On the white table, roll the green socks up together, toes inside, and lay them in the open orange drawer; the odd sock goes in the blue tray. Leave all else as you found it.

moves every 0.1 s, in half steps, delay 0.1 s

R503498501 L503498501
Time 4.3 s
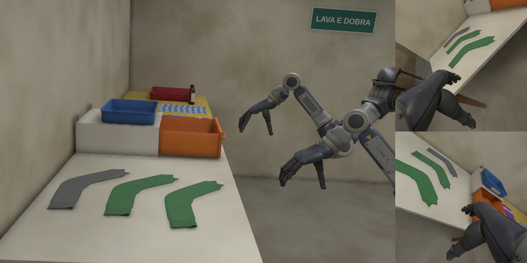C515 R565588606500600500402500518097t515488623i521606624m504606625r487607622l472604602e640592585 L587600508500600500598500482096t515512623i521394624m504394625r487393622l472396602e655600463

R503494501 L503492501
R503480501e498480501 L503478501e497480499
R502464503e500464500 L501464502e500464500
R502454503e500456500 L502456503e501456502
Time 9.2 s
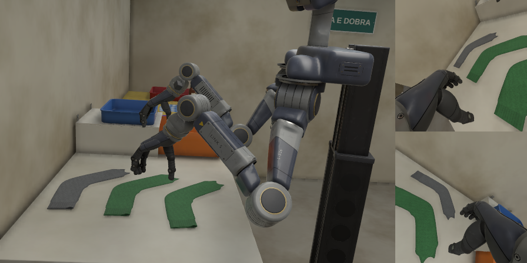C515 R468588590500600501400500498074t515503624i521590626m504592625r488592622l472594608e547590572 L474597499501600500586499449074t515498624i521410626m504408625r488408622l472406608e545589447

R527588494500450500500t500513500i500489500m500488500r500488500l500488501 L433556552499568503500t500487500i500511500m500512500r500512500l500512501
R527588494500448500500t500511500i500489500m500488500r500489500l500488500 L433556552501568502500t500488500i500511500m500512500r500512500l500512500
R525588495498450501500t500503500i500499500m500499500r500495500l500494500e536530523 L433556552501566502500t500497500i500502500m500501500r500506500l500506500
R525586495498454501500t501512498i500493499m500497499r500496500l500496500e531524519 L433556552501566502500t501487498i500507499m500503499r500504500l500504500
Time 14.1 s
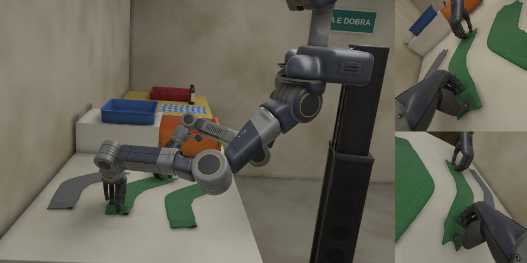C515 R478635587500600500421500439026t515526624i521566625m504566625r488565622l472567609e566605583 L447635521500600500507500400022t515471625i521434625m504434625r488436622l472433609e516580466

Rt500504500i500495500m500495500r500495500l500495500 Lt500495500i500505500m500504500r500505500l500505500
Rt500504500i500495500r500494500l500495500 Lt500495500i500506500m500504500r500505500l500505500
Rt500504500i500494500m500495500r500494500l500495500 Lt500495500i500506500m500505500r500505500l500505500
Rt500504500i500494500m500495500r500494500l500495500 Lt500495500i500507500m500505500r500505500l500505500
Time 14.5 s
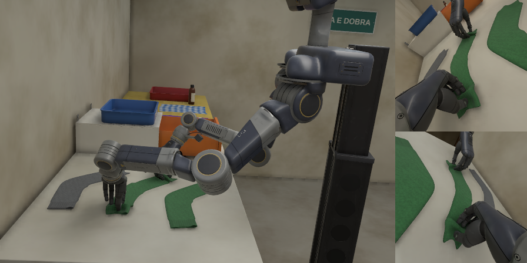C515 R478635587500600500421500439017t515530624i521561626m504562625r488558622l472561609e566605583 L447634521500600500507500400012t515466625i521439626m504439625r488442622l472439609e516580466

Rt500504500i500494500m500495500r500494500l500494500 Lt500495499i500507499m500505500r500505500l500505500
Rt500504500i500493499m500495500r500494500l500494500 Lt500494500i500508499m500505500r500506500l500506500
Rt500504500i500493499m500495500r500494500l500494500 Li500507499m500505500r500506500l500506500
Rt500505500i500493499m500495500r500494499l501494500 Lt500495500i500507499m500505500r500506500l500506500
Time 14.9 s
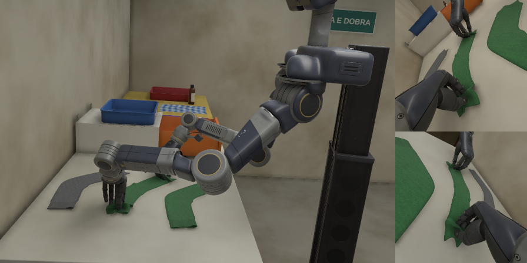C515 R478635587500600500421500439007t515534624i521555626m504557625r487552622l472554609e566605583 L447634521500600500507500400002t515461625i521445626m504444625r488448622l472445609e516580466

Rt500505500i500494499m500495500 Lt500492499i500508498m500505499l501505500
Rt500505500i500494499m500495500 Li499503499m500506499
Rt500506500m500494500r500499500 Lt500497499m500506500
Rt500507499m500494499 Li499503499m500506500
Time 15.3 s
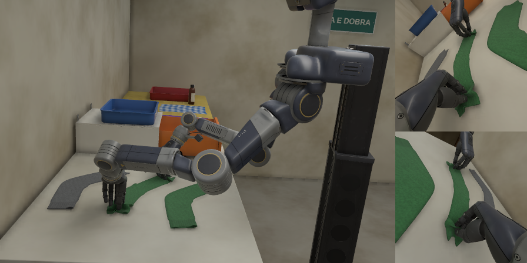C515 R478635587500600500421500439000t515537625i522551626m504552626r487547621l473549609e566605583 L447634521500600500507500400000t515460626i522445627m504448626r487452622l473451610e516580466

Rt500507498m500497499 Lt500491497i500507498m500502498
Rt501515495i498491496m500496497 Lt501484495i499510497m500503497
Rt501521492i498487495m501494497 Lt502477492i499513495m501504496
R502502503t502522492 L503500501
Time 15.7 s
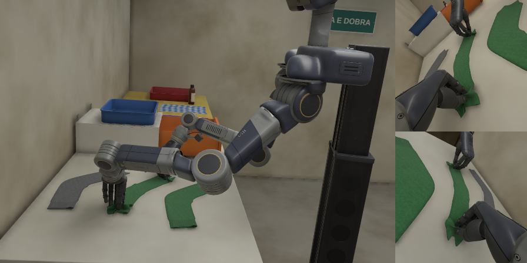C515 R478635587500600500421500439000t515538625i521552626m504550626r487547622l473549609e566605583 L447634521500600500507500400000t515460626i521446627m504449626r488453622l473451609e516580466

R500492500 L504490503
R499476494m500494497 L506476506
R498454488 L507454512
R497440486 L509438516
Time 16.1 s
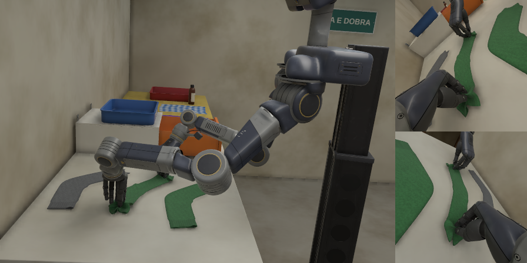C515 R478631586500600500421500439000t515539625i522551626m504550626r487547622l473549609e565604582 L448631522500600500507500400000t516459625i523446627m505449625r488453622l473451609e517579466

R498432492 L508430509
R502434499i498487495 L505432504
R501446502 L501446502e488476491
R501462502 L501462502
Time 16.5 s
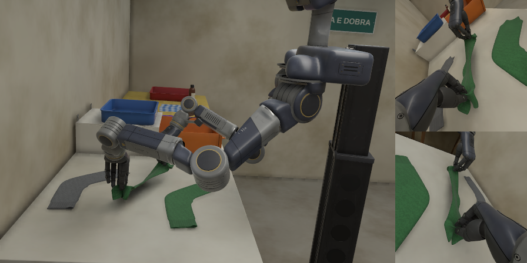C515 R477617585500600500421500439000t515539625i522551626m504550626r487547622l473549609e560602581 L448617523500600500507500400000t516459625i523446627m505449625r488453622l473451609e515576464

R503482501 L503480501
hold
hold
hold
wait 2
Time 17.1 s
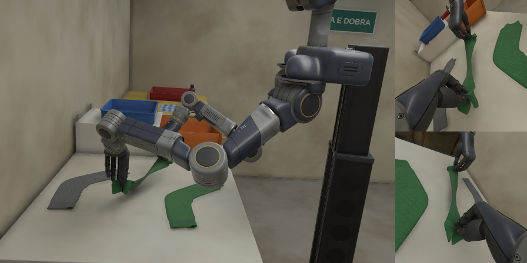C515 R477614585500600500421500439000t515539625i522551626m504550626r487547622l473549609e558600580 L448613523500600500507500400000t516459625i523446627m505449625r488453622l473451609e514574462

hold
R513498499 L515500498
R527498499500498500500 L532500496500498500500
R549500493500494500500 L557500491500496500500
R569500489498492501500 L578500484500494500500
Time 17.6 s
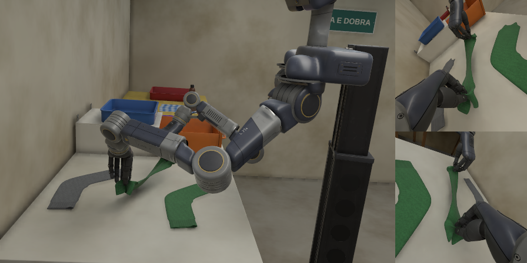C515 R481614584500600500422500438000t515539625i522551626m504550626r487547622l473549609e559601580 L453614523500600500508500400000t516459625i523446627m505449625r488453622l473451609e516576461

R582500486498492501500e560524505 L591502483500492500500e571542463
R586502486500490500500 L596502483500492500500e575540467
R580512487500492500500 L593506482500492500500e577540477
R569522489499494498500 L585512484500494500500
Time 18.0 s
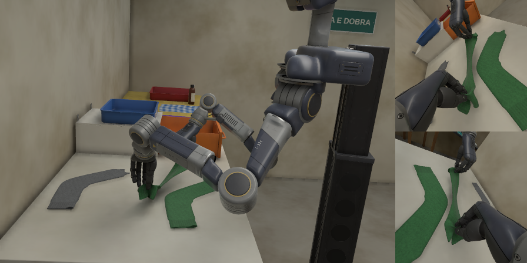C515 R500615581499600500426499433000t515539625i522551626m504550626r487547622l473549609e577608584 L475615518499600500515500401000t516459625i523446627m505449625r488453622l473451609e536587452

R555532488499496498500 L572524485499496498500
R544540489 L558536486499498498500
R542544488 L550544488
R542542488 L546544488
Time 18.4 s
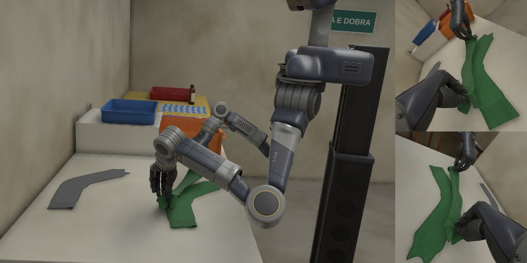C515 R509622578500600500427500431000t515539625i522551626m504550626r487547622l473549609e589611590 L487621515500600500517500401000t516459625i523446627m505449625r488453622l473451609e549594452

R542536488 L545542486e561524514
R542532488 L545538486e559520515
R535530489 L539532487e554516518
R529526491 L534528490e545512518
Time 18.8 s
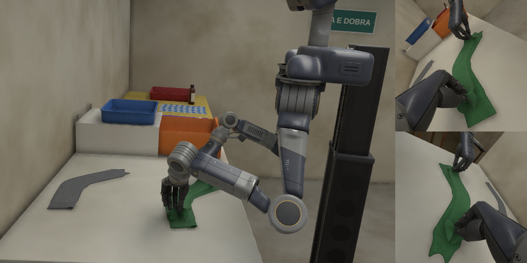C515 R518630575500600500427500431000t515539625i522551626m504550626r487547622l473549609e603610601 L496630512500600500517500401000t516459625i523446627m505449625r488453622l473451609e563600456

R519518494 L524520493e532508512
R512510498t502520492m501495497l499500500 L514512497l500499500e516504505
Rt501510496i499497499m500503499r499508501l498506501 L507506496t500490496i498505498m499497500r499493501l498493501
R504502503t500492499i500512501m500513500r499520502l497520501 L502504495t500510499i499489500m499489500r499480502l497480501
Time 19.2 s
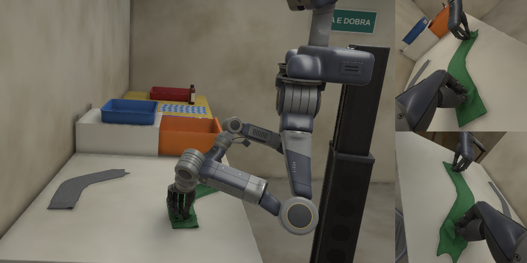C515 R522634574500600500427500431000t515539625i522551626m504550626r487547622l472549609e609608607 L500633511500600500517500401000t516459625i523446627m505449625r488452622l473451609e571602459

R503500505t500479499i499522500m500522500r499527501l500528500 L502502495t500519499i499479499m500478501r499470501l498474500
R503500505t501475500i500525498m500519500r500518499 L500502496t500527499i499479499m500480500r500481499l501479499
R503500505t500483500i499522497m500513500r502508498 L500500496t499523499i499481498m501482500r501492498
R503500505m500509500r501507499l501505499 L500500496t499517499i499487498m500486499r501496498l502494499
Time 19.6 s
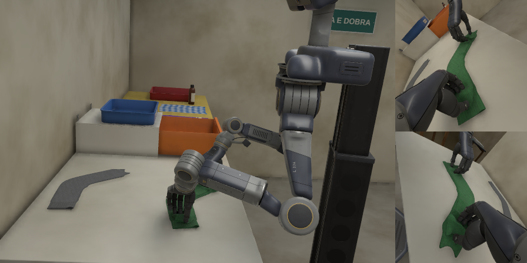C515 R522634575500600500427500431038t515519624i521573625m504571625r486572622l472576610e610608607 L500634510500600500517500401036t515478624i521427626m504428625r487426623l471425610e571602458

R503498505t500499500i500503500 L500500496m500491500
R503498505i501498501r500504500 L500498496t500500501i500497500m500498501
R503500505m500501500 L500498496t500494501m500498501
R503500505i500498501 Lt501487500i501505501m500502500l500501500
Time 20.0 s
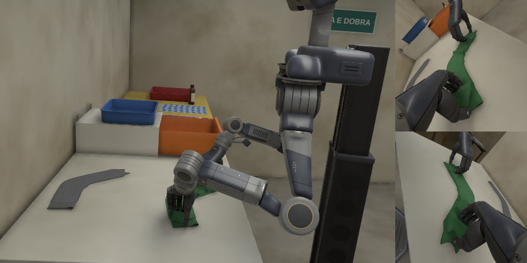C515 R522634576500600500427500431048t515516624i521579625m504577625r487578622l472580609e610608608 L500634508500600500517500401056t515489624i520417624m504418625r487423621l472421609e571602458

R503500505 L501500497t500497500i501504501m500503500l500499500
R505500504 L502500495t500497500m500502500r500502500l500501500
R504498503i500499500 Lt500492499i500506500m500504500r500503500l500503500
Lt501486497i499507499m500504499
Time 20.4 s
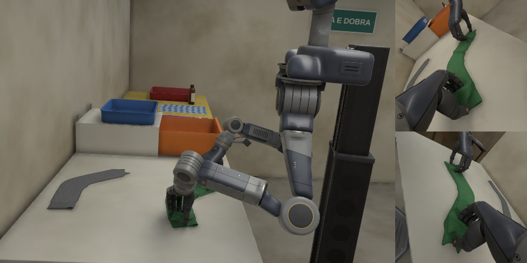C515 R523634577500600500427500431047t515516624i521578626m504577625r488578622l472580609e611608608 L500634508500600500517500401046t515481624i521421625m504420625r487423621l472421609e571601458

Lt501489498r500503500l500503500
Lt500496500m500503500r500504500l500503500
L501498502t500502501i500501500l500503500
Lt499504502r500503500l500503500
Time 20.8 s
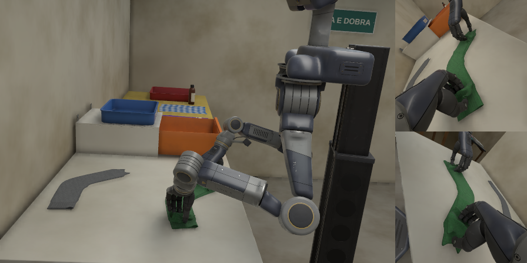C515 R523634577500600500427500431047t515516624i521577625m504577625r488578622l472580609e611608608 L500634508500600500517500401029t516470623i520427624m504425625r487428621l472425609e571601458

Rt500497500i500503500m500504500r500504500l500504500 Lm500502500r500502500l500503500
R502490499t500493500i500507500m500507500r500507500l500507500 L503490501t500504501i500499501m500500501r500499500l500500501
R501476502 L503476501t500508501i500496501m500497501r500494501l500494500
R500456504 L503458505500502500500t500511500i500494500m500495500r500491500l500491500
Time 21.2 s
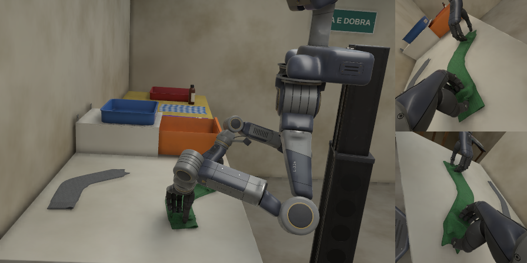C515 R522631577500600499427500431058t515511624i521583625m504583625r488583622l472586609e610608607 L500632508500600500517500401036t515476624i521426625m504425626r487428621l472426610e570601457

R497442511t500498500i500502500m500502500r500502500l501501500 L504442511500504500500t500510500i500495500r500492500l500492499
R485440531500502500500t500490500i500509500m500510500r500510500l500508498 L511446533498514501500
R475446553500504500500t500482500i500517500m500518500r500517500l500514495 L520460560498524501500m500499500
R464454575500504500500t500480499i500519499m500519500r500519500l500514494 L526474584497534502500
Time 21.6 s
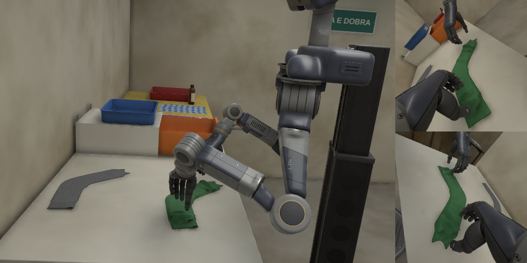C515 R519619583499600499426499432079t515500625i521593626m504593626r487594622l472595607e599611597 L502621515500600499507499400050t515485624i521421625m504421625r487420621l472418609e561599454

R459462590502506499500m500513500l500510495 L531484600497540502500
R454466594502506499500r500506500 L535490607497542502500e409482517
R456466593500506500500 L534492605497542502500
R461468582500506500500e396472503 L532494597497540502500
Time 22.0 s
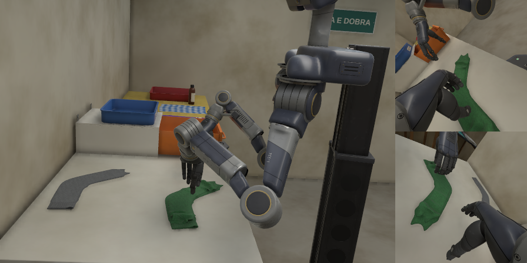C515 R509611603500600499423499436097t515488623i521605624m504606626r487607622l472604602e572607586 L508618537498600496476495403050t515486624i521421625m504421625r487420621l472418609e542595458

R466472570e436482545 L529498589497536502500
R473478559502504499500e467492567 L530500586498534501500
R483484547e483496555 L532502594498538501500
R489490529501502502500e489496534 L532504601497540502500
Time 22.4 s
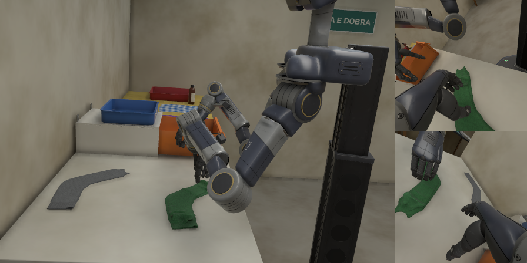C515 R503607615501600500422500438097t515488623i521605624m504606626r487607622l472604602e563605594 L514618554496600494453493412050t515486624i521421625m504421625r487420621l472418609e529591466

R495494512501502502500e496498514 L533504599497540502500
R499498503 L529504585498536501500
L522502559498524501500
L513502532501514502500
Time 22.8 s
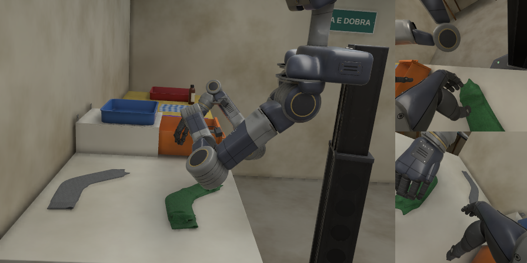C515 R502606618500600500421500438097t515488623i521605624m504606626r487607622l472604602e562604599 L520619575493599492430489430050t515486624i521421625m504421625r487420621l472418609e513583489

L505500513
hold
L501498497500500500500
hold
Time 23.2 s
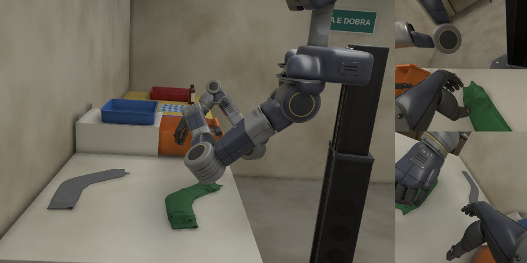C515 R502606618500600500421500438097t515488623i521605624m504606626r487607622l472604602e562604599 L520619577492599493428490432050t515486624i521421625m504421625r487420621l472418609e513583491

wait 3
R501498497 L501500497
R500498496 L500502496
hold
hold
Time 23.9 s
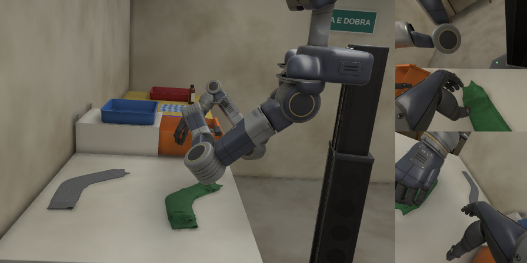C515 R502606618500600500421500438097t515488623i521605624m504606626r487607622l472604602e562604599 L520620576492599493428490432050t515486624i521421625m504421625r487420621l472418609e513583491

hold
hold
hold
L502498499
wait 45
L512508500t500495500i500505500m500505500r500505500l501505500
L520520503500502500500i500502500m500501500
L525536504502504499500t500497500i500503500m500503500r500503500
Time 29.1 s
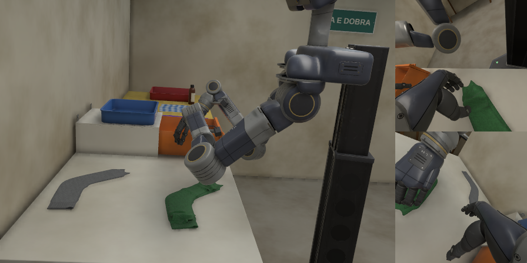C515 R502606618500600500421500438097t515488623i521605624m504606626r487607622l472604602e562604599 L521620577492599493428490432048t515485624i521422625m504422625r487421621l472419609e513584491

L525548504502504499500t500496500i500502500r500502500
L518550504t500490498i500506499m500503499r500501500
R502498499 L507546501500502500500t500497500i500501500m500501500
L502534499t500502500e505506497
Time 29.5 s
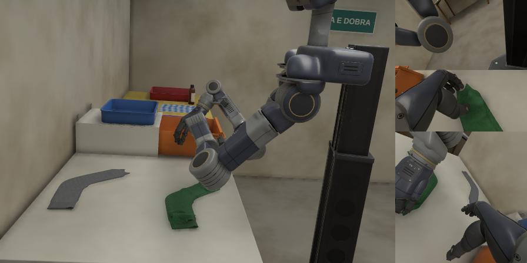C515 R502606618500600500421500438097t515488623i521605624m504606626r487607622l472604602e562604599 L526630578493600494426490433038t515478624i521426625m504425625r487425621l473423609e517588491

L502518499t500500501i500502501m500503501r500504500l500505500
L501508497t500497500i500504500m500504500r500505500l500506500
L498506497499500503500i500504500m500505500r500505500l500506500
L497506495497500504500t500496500i500505500m500505500r500505500l500505500
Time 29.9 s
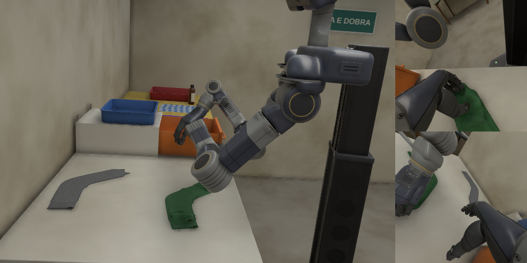C515 R502606618500600500421500438097t515488623i521605624m504606626r487607622l472604602e562604599 L526634578493600494426491434032t515476624i521429625m504428625r487429621l473428609e518589491

L497506495496500505500t500497500m500505500r500505500l500505500
L496506493496500505500t500497500i500504500m500505500r500505500l500504500
L496506493494500506500t500496500i501504500m500505500r500505500l500505500
L496506493494500506500m500505500r500505500l500504500
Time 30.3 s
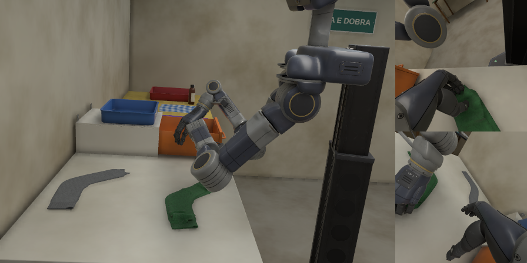C515 R502606618500600500421500438097t515488623i521605624m504606626r487607622l472604602e562604599 L525634578491599493426489434024t515473624i520434625m504434625r487434622l473433609e517589491

L497504495494500506500t500496500i500503501m500505500r500505500l500504500
L497504495492500507500t499496500i500502501m500505500r500505500l500504500
L497504495493500508500t499496500i500503501m500505500r500505500l500504500
L497506495492500511500t500496500i500504500m500505500r500505500l500504500
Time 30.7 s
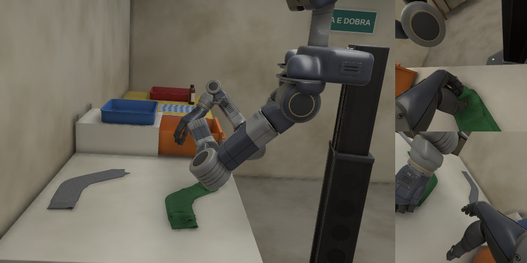C515 R502606618500600500421500438097t515488623i521605624m504606626r487607622l472604602e562604599 L525634577488599489426484434014t515468624i521439625m504440625r487440622l473438609e516587492

L498506497489500513500t500496500i500504500m500505500r500505500l500504500
L498504497486500515500t500495500i500503501m500505500r500505500l500504500
L500502496486500515500t500495500i500502501m500505500r500505500l500504500
L497494495493498508500t500494500i500503501m500505500r500505500l500504500
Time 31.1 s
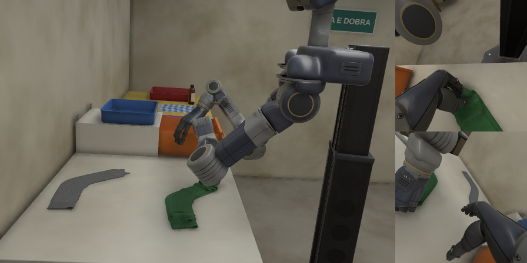C515 R502606618500600500421500438097t515488623i521605624m504606626r487607622l472604602e562604599 L524635576480596482428473436004t515465625i521446625m504446625r487447622l472443609e514585495

L495482491503498498500t500493500i500504500m500505500r500505500l500504500
L490460487514498485500t500492499i500506499m500505499l500505500
L486442483523496476500t500492499m500503499l500504500
L476438474530494467500t501487496i500506498m500504498e515512441
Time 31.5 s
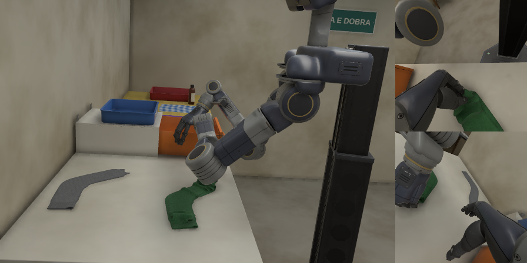C515 R502606618500600500421500438097t515488623i521605624m504606626r487607622l472604602e562604599 L522629575484598486428479434000t515463626i521448626m504450626r487453622l472449609e514585490

L469442465537492463500t502480493i499510496m500506497e527518434
L460454458540488461500t502476491i499512495m500507496
L456470454544486459500
L454492450545486458500
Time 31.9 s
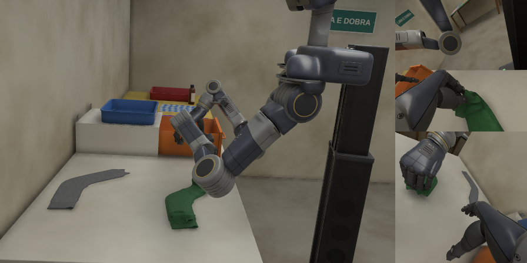C515 R502606618500600500421500438097t515488623i521605624m504606626r487607622l472604602e562604599 L517618569508599510431513428000t515462626i522448626m503450626r487453622l472451609e520589479

L454510450545488461500
L456530454542490465500
L458546455539492467500
L468552463532494475500
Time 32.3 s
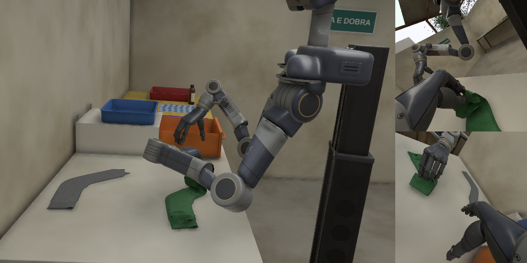C515 R502606618500600500421500438097t515488623i521605624m504606626r487607622l472604602e562604599 L506620559536581547451559436000t515461626i523448626m503450626r487453622l472451609e533598475

L475548473522496483500
L486536483513498490500
L493522492507500496500
hold
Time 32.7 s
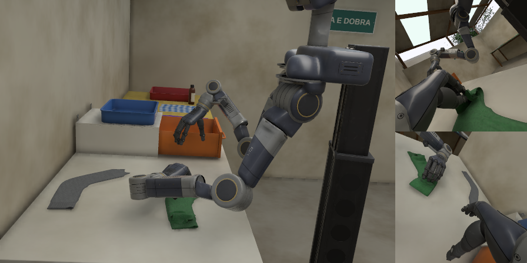C515 R502606618500600500421500438097t515488623i521605624m504606626r487607622l472604602e562604599 L501628554543568560460574445000t515461626i523447626m503450626r487453622l472451609e532598478

L502502499
hold
hold
hold
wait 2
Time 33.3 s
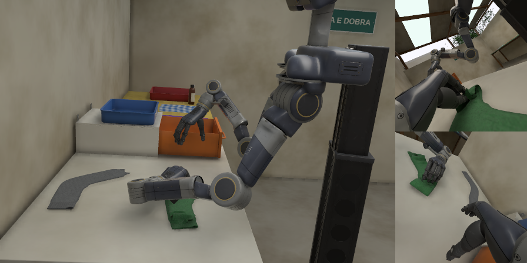C515 R502606618500600500421500438097t515488623i521605624m504606626r487607622l472604602e562604599 L501630554543567560460574446000t515461626i523447626m503450626r487453622l472451609e531597478

Lt502482493i497509497m501503498r500497500l500498501
Lt501498498i498496500m501491500r499489501l498489502
Lt500517499i499484500m501478500r499472502l499478501
Lt501521500i500477499m501475500r499474500l500477500
Lt500523500i500478498m500482499r501482499
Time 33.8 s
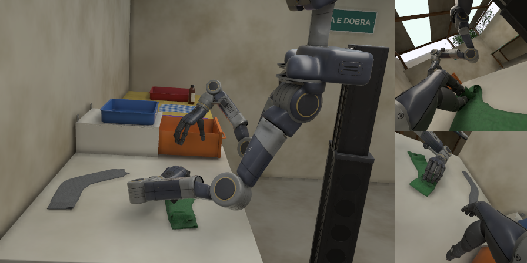C515 R502606618500600500421500438097t515488623i521605624m504606626r487607622l472604602e562604599 L501630554543567560460574446014t515467625i521440627m504436626r486435624l470435611e531597478

Lt500512499i500487498m500491499r501492498l501491499
Li500496499r501497499l501494499
Lt500505500m500499500
hold
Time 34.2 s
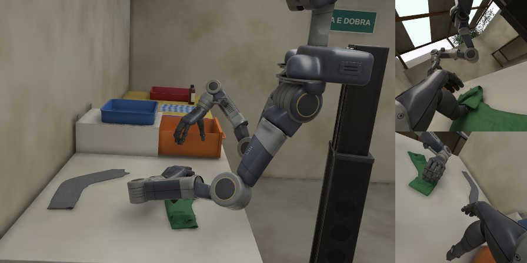C515 R502606618500600500421500438097t515488623i521605624m504606626r487607622l472604602e562604599 L501630554543567560460574446044t515481624i521423625m504423625r487422621l472422610e531597478

hold
L502498499t500505500
hold
L498494497497500502500
L493490488493500504500t499505501
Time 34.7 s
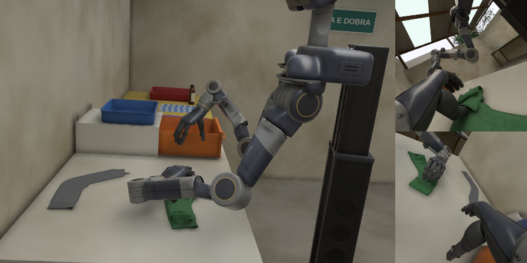C515 R502606618500600500421500438097t515488623i521605624m504606626r487607622l472604602e562604599 L501629554543567560460574446046t515483624i521423625m504423625r487422621l472420609e531597478

L489482481485500511500
L488474479476500518500e492486470
L491464484466500526500t500498500e489480465
L499454494458500531500t501497500e484476468
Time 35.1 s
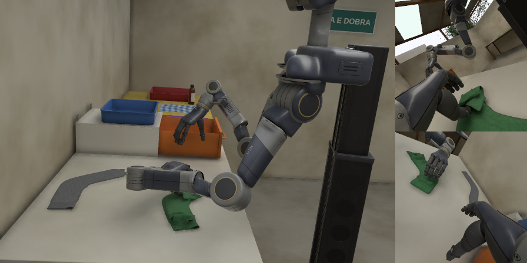C515 R502606618500600500421500438097t515488623i521605624m504606626r487607622l472604602e562604599 L498625549536579549453561436050t514488625i521423625m504423625r487422621l472420609e530596474

L506452506451500535500t501496499
L514456517448500538500t500498500
L522466527448500538500
L526478534450500537500
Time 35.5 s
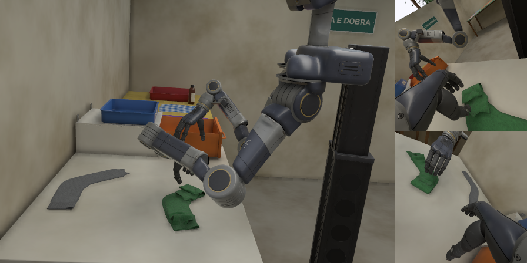C515 R502606618500600500421500438097t515488623i521605624m504606626r487607622l472604602e562604599 L499616551507599510441513420047t515484624i521423625m504423625r487422621l472420609e523588469

L525486532458500531500
L520492523471500521500
L511498512484500512500e475478516
hold
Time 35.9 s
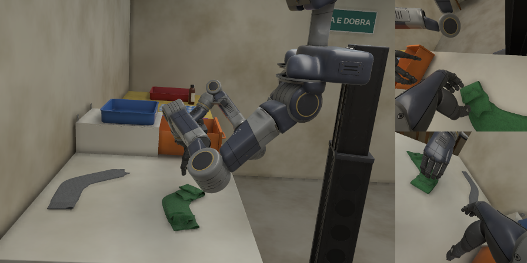C515 R502606618500600500421500438097t515488623i521605624m504606626r487607622l472604602e562604599 L502614555490599487442484420047t515484625i521423625m504423625r487422621l472420609e515582474

hold
L502498499
hold
hold
hold
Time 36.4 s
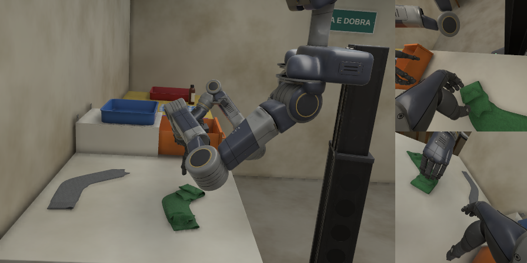C515 R502606618500600500421500438097t515488623i521605624m504606626r487607622l472604602e562604599 L502614555490598486442483421047t515484625i521423625m504423625r487422621l472420609e514580474

hold
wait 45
L510512506496506505500t500499500i500501500m500501500r500504500l500504500
L520528516491512508500t500494499i500502500
L530546525488518511500t500496500m500503500r500503500
